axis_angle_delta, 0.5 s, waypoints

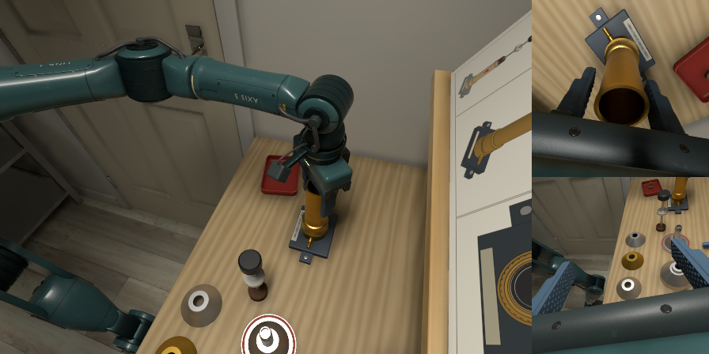R 443 -90 281, -22 88 -41, 97 26 4, 110. L 570 425 133, 1 -1 -100, -68 73 -1, 55. Base. Camera 625 95 591, -28 58 -77, 94 35 -7

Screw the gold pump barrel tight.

right position: 0.0 0.0 0.0
left position: -0.2 0.1 0.0; rotation: 0.00 0.00 1.00 42.5
base: 0.0 0.0 0.0
